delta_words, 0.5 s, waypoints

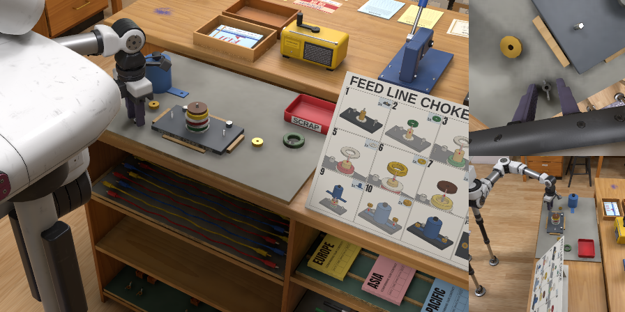R -227 900 1287, 1 100 1, 60 0 -80, 32. Base. Camera 929, 1 62 78, 100 -2 0

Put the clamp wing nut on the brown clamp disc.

R down 2 tipaway 0 close 32 B500500500
